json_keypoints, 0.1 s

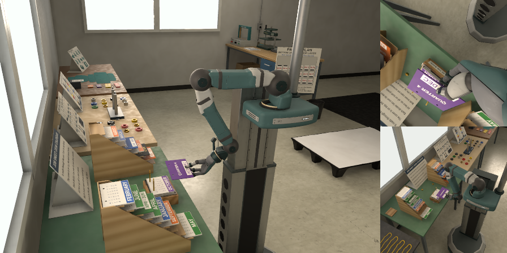R -40 -377 970, -15 -99 -5, -10 6 -99, 0, tips 15 40 124, 21 52 125, 5 53 124. Base. Camera 1234 -809 1750, -87 30 -38, 32 95 2
{"arm": {"points": [-22.0, -258.8, 976.2, -38.5, -378.0, 980.3, -40.5, -376.8, 960.5], "thumb": [15.3, 39.5, 124.0], "index": [21.5, 51.8, 124.7], "middle": [4.7, 52.9, 124.4]}, "base": [0.0, 0.0, 0.000]}

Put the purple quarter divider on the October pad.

{"arm": {"points": [-23.1, -264.1, 979.5, -39.6, -383.4, 982.1, -41.6, -381.8, 962.3], "thumb": [18.9, 59.5, 116.0], "index": [20.3, 41.3, 119.5], "middle": [4.1, 48.6, 122.5]}}
